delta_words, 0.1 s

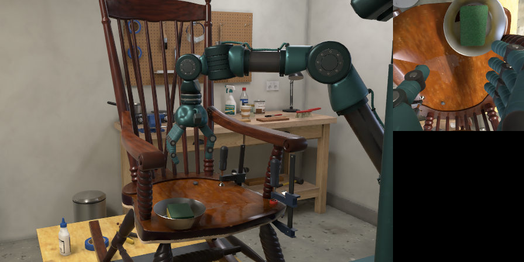R -16 272 1161, 0 100 0, -98 0 -20, 80, tips 0 -51 145, 35 49 147, 12 48 147, -12 48 147, -35 48 147. Camera 1392, 0 17 98, 100 0 0

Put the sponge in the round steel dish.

done
